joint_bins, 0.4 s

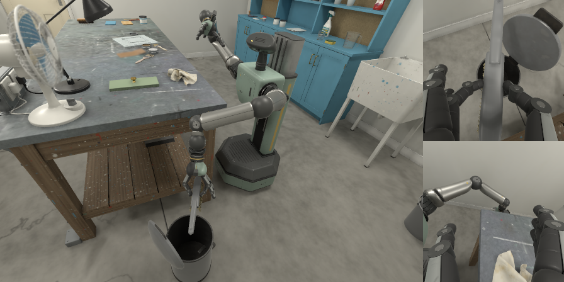R joints 155 64 -99 117 -22 44 -160, 371 -56 1128, 20 93 -31, 92 -7 38, 126, tips 0 -75 145, 23 74 147, 0 74 147, -23 74 147. L joints 117 40 -136 72 -74 -6 -87, 659 532 639, 20 51 -83, 91 -42 -4, 29, tips 0 24 144, 23 -82 144, 0 -23 146, -23 -78 145. Torso joints 351. Camera 831 1059 1402, -31 -71 -64, -93 37 4

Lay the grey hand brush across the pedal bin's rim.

128 128 128 128 128 128 128 255 128 128 128 128 128 128 128 128 128 128 128 128 109 130 139 123 131 117 132 29 128 128 128 128 128 128 128 128 128 128 128 128 128
